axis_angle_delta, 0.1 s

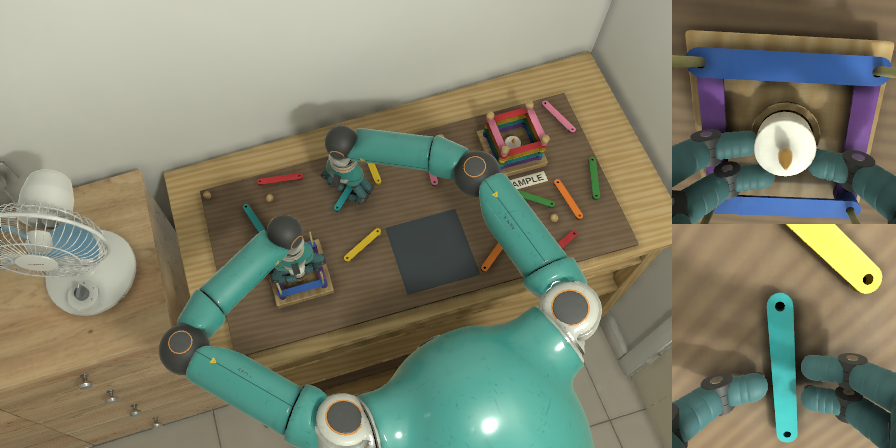R 632 -32 18, 0 0 -100, -83 -56 0, 21, tips 0 -19 130, 12 19 131, -12 18 131. L 485 165 41, 0 0 -100, -19 -98 0, 25, tips 0 24 130, 12 -24 131, -12 -13 130. Base. Camera -129 252 1585, 40 -13 -91, -44 -90 -7

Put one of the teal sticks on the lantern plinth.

right position: 0.1 -0.1 -0.2; gripper: 1.3; thumb: 0.0 0.4 0.0; index: 0.0 -0.5 0.0; middle: 0.0 -0.6 0.0
left position: 0.0 0.0 -0.5; gripper: 1.1; thumb: 0.0 -0.4 -0.2; index: 0.0 0.5 -0.2; middle: 0.0 0.1 0.0
base: 0.0 0.0 0.0
